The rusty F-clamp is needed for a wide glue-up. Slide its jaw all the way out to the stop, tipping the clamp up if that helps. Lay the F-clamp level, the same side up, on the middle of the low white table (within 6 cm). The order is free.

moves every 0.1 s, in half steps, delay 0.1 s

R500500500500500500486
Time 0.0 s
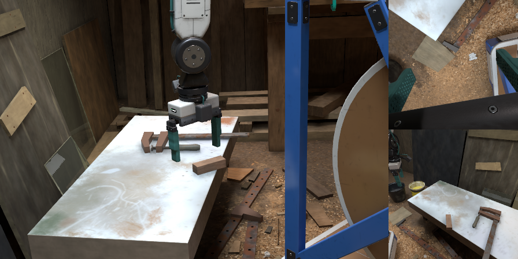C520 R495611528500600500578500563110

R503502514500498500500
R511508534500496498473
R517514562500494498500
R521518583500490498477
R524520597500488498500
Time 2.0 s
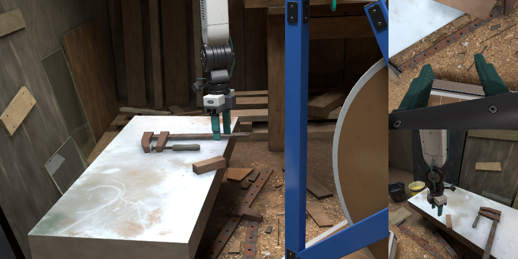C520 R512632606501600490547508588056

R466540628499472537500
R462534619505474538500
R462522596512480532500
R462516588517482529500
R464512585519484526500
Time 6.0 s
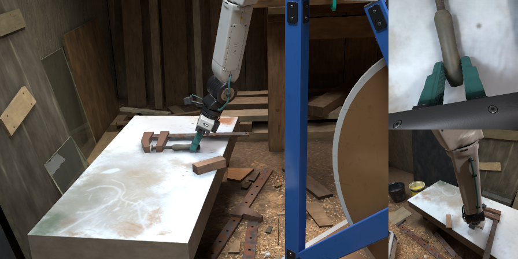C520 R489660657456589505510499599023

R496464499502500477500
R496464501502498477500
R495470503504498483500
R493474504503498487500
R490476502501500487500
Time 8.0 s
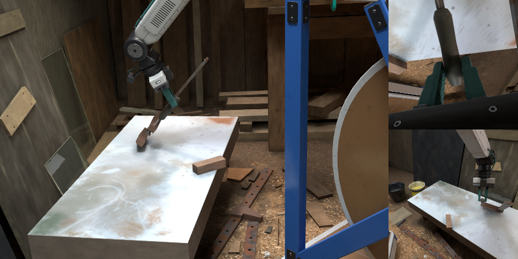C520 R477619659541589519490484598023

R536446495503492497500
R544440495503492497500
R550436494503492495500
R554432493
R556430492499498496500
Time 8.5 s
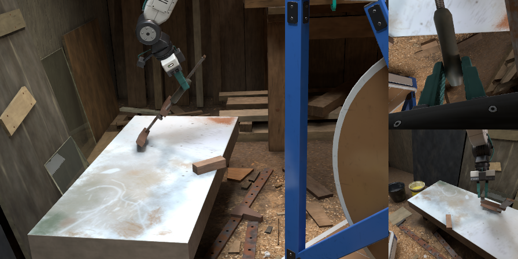C520 R488604658542587526483479596023

R556430492
R556432492
R556430492499500496500
R556430492
R554432493
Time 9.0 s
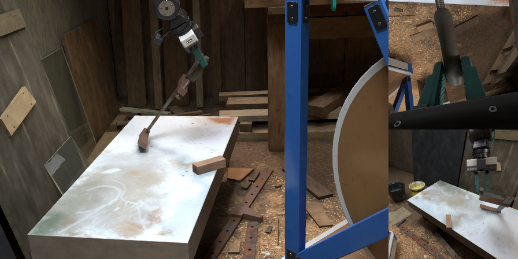C520 R504586656543586526482480596023

R554432495499500496500
R550436494
R544446493
R532460496
R522474497
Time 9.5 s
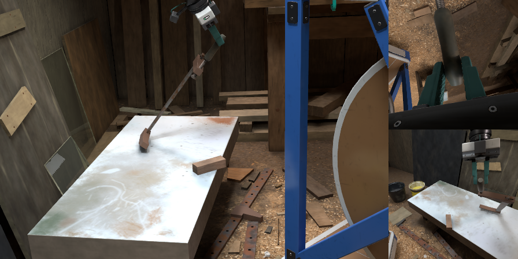C520 R517570654544586526481481596023

R508486500
R502492500
hold
hold
R500496498502502501500
R504502491503506503500
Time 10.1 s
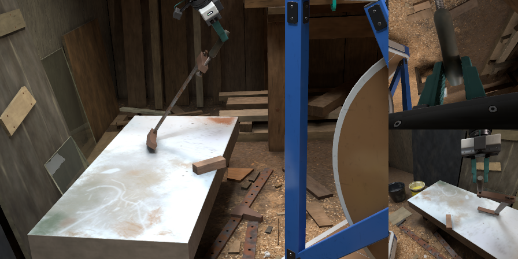C520 R519568654545586526481481596023

R507510478501512506500
R510522458500520510500
R514534439501526514500
R513542427500528518500
R507544420500530518500
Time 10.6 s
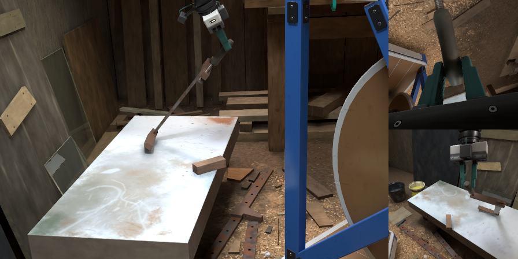C520 R522575643540590519499480598023

R500546416500532518500
R493548415500530518500
R486550413500530518500
R480552412500530518500
R474552414502528518500
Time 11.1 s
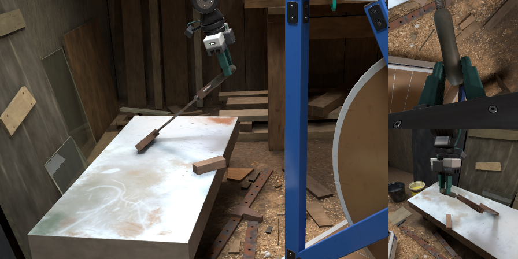C520 R520589620526596511531480593023

R468554415502528518500
R461554419502528518500
R456554422504528517500
R451552426504528517500
R447552429504526517500
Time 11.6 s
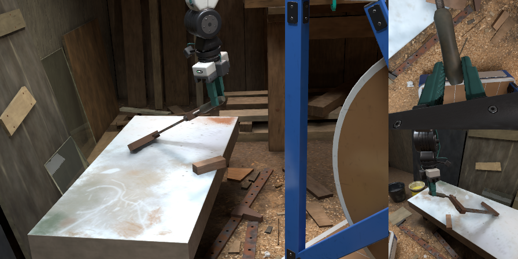C520 R509605598513599511559484579023

R442552434506526515500
R437552437506524515500
R434554442508524516500
R429554446508524516500
R424554451508524515500
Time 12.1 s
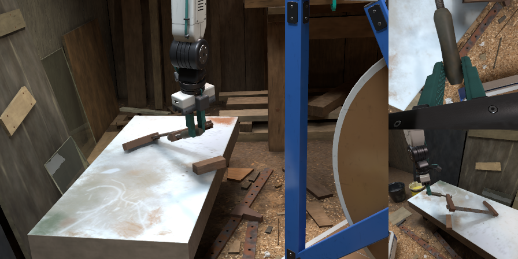C520 R493621581501599517578489561023

R423556457510524514500
R424560461512522516500
R427564465513520517500
R435570469515518517500
R444574475516514516500
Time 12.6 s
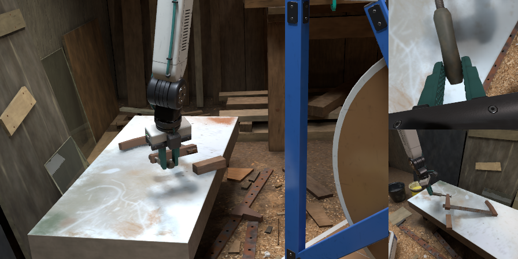C520 R473639570493596528591495541023

R458572482516510515500
R472566486516506513500
R485554491513502509500
R495542495510500506500
R497526497507500504500
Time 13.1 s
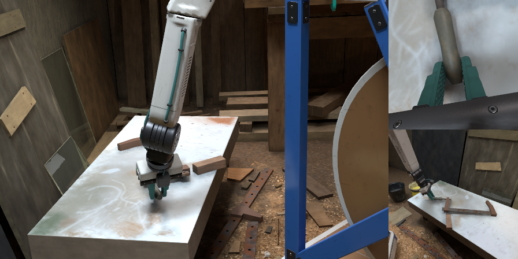C520 R465657566485590542594499534023

R498514499
R498504500502500501500
hold
hold
R500496500
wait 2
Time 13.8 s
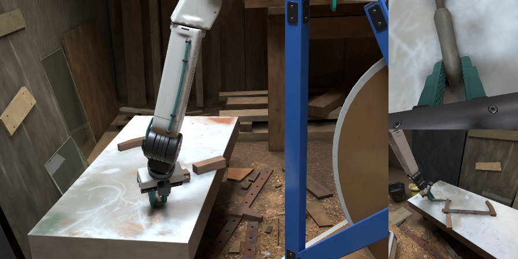C520 R465661565484588545594500534023

hold
R500500500500500500523
hold
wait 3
R500500500
R500498500500500500530
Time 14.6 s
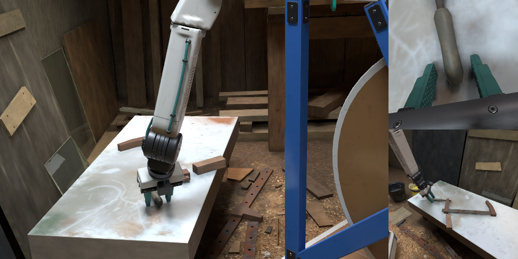C520 R465661565484588545594500534046

R500482500
R501460498500498500535
R502432491
R506410482
R508400475
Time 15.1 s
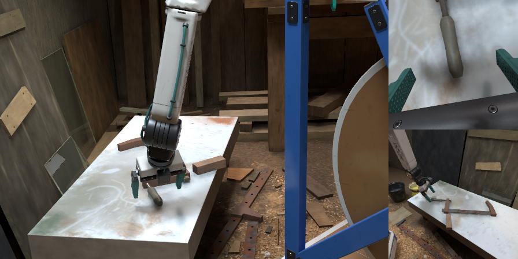C520 R466647563483588544594500535110

R511406470
R510428475
R508452484
R504476491
R501492496
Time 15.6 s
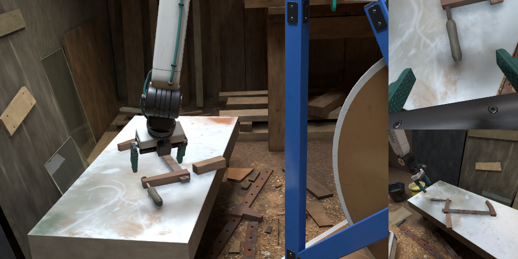C520 R468630558483588544594500535110

hold
hold
hold
hold
hold
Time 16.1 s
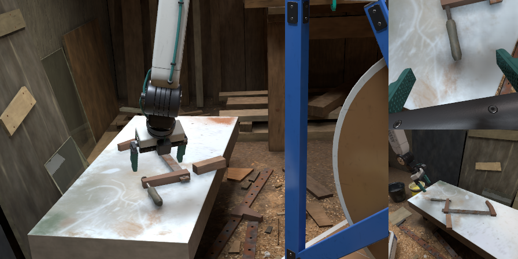C520 R468629558484588544594500534110

hold
hold
hold
hold
hold
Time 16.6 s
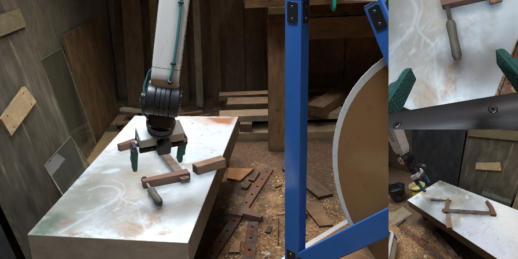C520 R468630558484588545594500534110

done
